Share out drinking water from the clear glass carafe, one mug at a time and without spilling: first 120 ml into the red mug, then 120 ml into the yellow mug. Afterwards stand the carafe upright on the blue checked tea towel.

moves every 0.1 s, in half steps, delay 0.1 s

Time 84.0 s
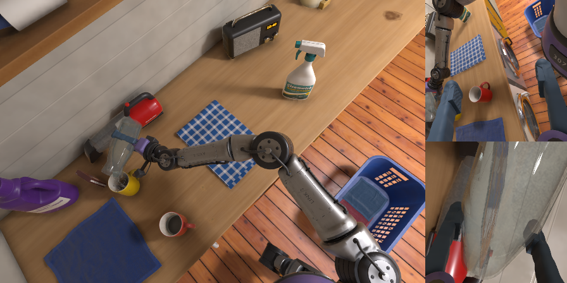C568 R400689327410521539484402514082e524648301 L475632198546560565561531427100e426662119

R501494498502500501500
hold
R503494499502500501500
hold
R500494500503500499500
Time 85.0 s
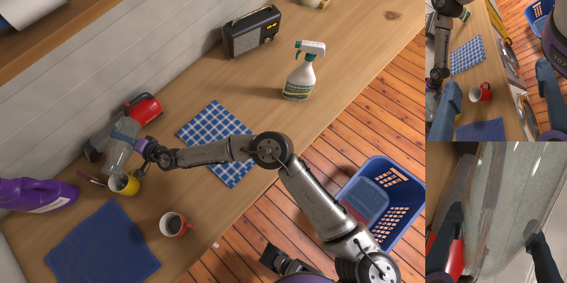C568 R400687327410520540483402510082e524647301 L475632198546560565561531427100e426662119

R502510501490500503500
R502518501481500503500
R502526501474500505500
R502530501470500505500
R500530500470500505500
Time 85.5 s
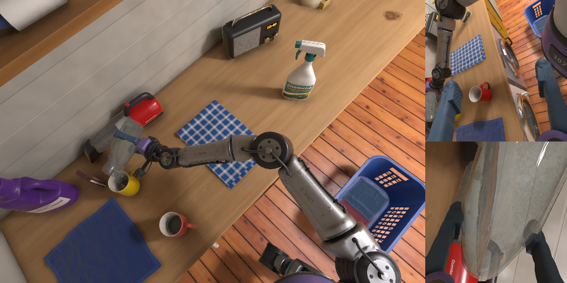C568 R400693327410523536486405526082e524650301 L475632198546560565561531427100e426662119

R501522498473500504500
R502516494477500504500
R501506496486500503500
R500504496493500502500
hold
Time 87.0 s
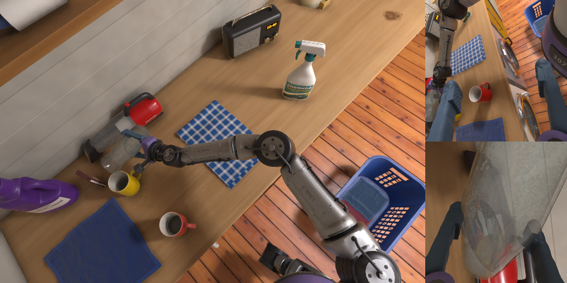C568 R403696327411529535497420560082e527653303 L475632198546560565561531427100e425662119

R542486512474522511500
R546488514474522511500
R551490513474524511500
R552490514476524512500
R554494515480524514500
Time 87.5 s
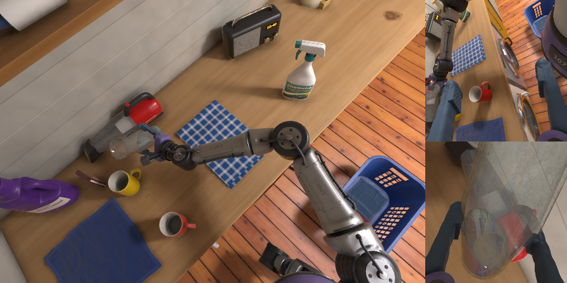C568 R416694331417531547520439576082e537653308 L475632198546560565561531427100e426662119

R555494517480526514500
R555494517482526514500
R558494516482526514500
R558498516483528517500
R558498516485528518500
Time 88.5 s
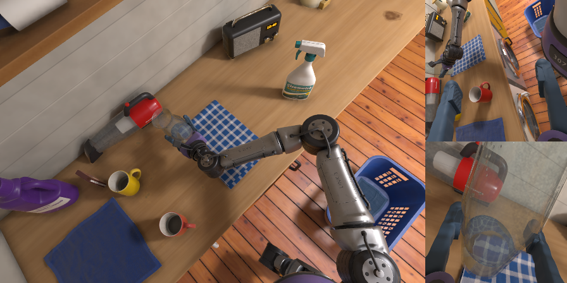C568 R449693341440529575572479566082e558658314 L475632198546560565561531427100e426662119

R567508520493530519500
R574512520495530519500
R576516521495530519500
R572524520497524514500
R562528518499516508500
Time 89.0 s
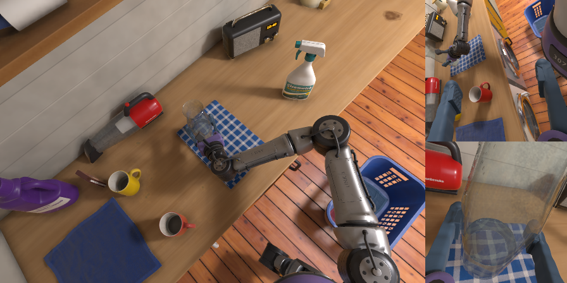C568 R469697346459525587590498543082e566662315 L475632198546560565561531427100e426662119

R543530510499510504500
R526528506
R512522503
R506514502
hold
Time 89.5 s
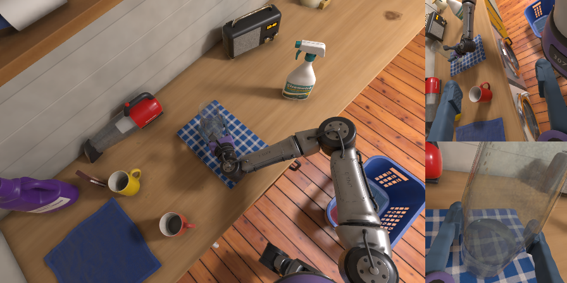C568 R477705349463525590593501538082e572664314 L475632198546560565561531427100e426662119

R501500498
hold
hold
R500498500500500500518
hold
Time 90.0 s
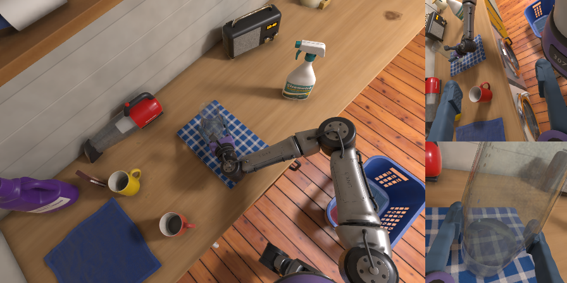C568 R478706349463525590593500538082e572664314 L475632198546560565561531427100e426662119

hold
hold
R502502494
R506498485
R514492469
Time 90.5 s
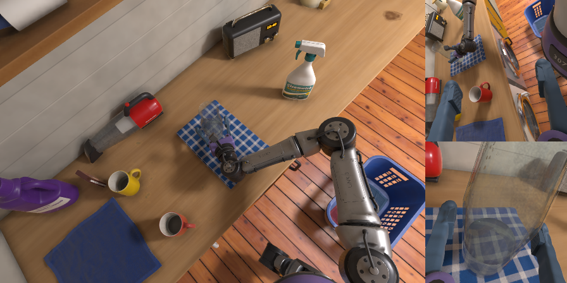C568 R478705348463525590593500538100e572664314 L475632198546560565561531427100e426662119

R522486450
R525478437e513492501
R528470429e508488501
R529464432494500498500
R527460437485500494500
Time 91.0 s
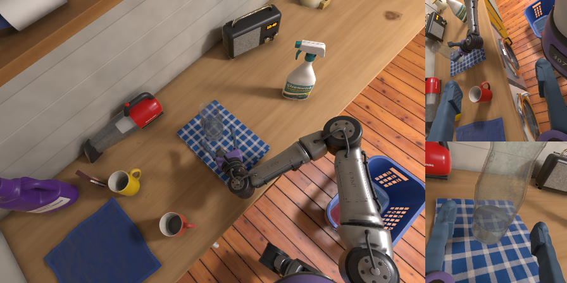C568 R484699332463526589592501538100e575663314 L475632198546560565561531427100e426662119

R521456446478500489500
R516456459477500489500
R511460472481502493500
R507470483489502496500
R504482491
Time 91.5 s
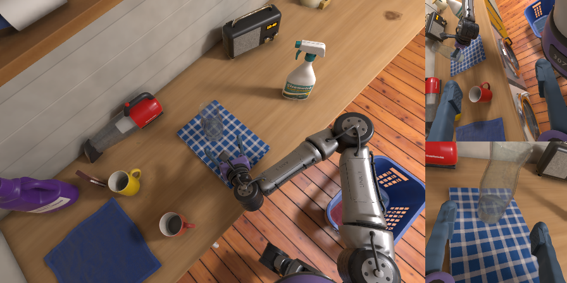C568 R489688320466544583593501538100e577658315 L475632198546560565561531427100e426662119

hold
hold
hold
hold
hold
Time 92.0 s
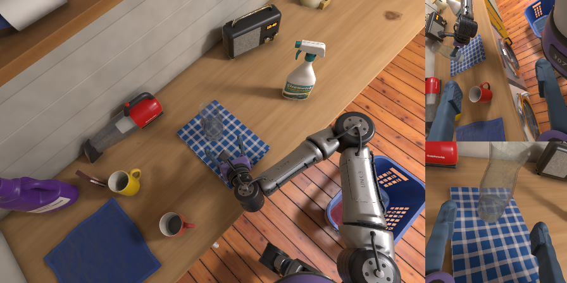C568 R490686320466545583593500538100e577657315 L475632198546560565561531427100e425662119

R497502501
hold
hold
hold
hold
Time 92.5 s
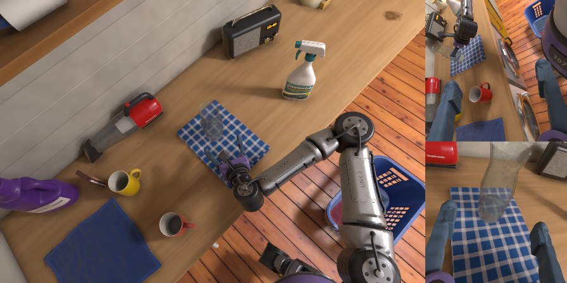C568 R489687320466545583593500538100e577657315 L475632198546560565561531427100e425662119

hold
hold
hold
hold
hold
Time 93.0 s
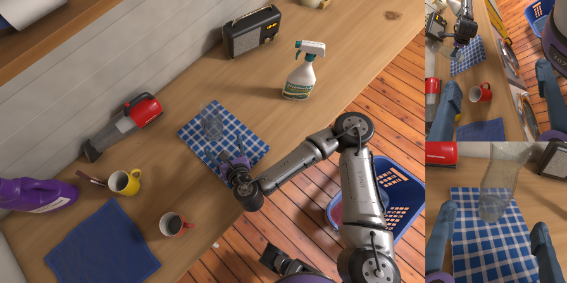C568 R489687320466545583593500538100e577657315 L475632198546560565561531427100e426662119

hold
hold
hold
hold
hold
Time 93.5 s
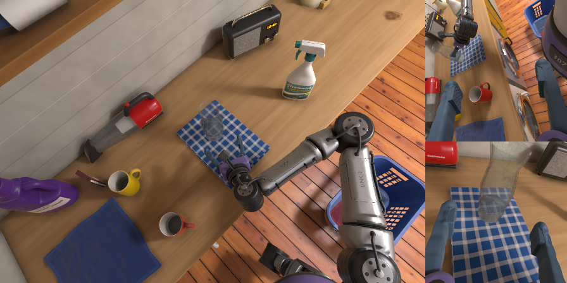C568 R489687320466545583593500538100e577657315 L475632198546560565561531427100e426662119

hold
hold
hold
hold
hold
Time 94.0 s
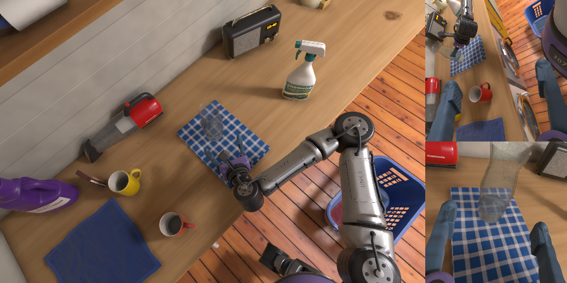C568 R489687320466545583593500538100e577657315 L475632198546560565561531427100e426662119

done
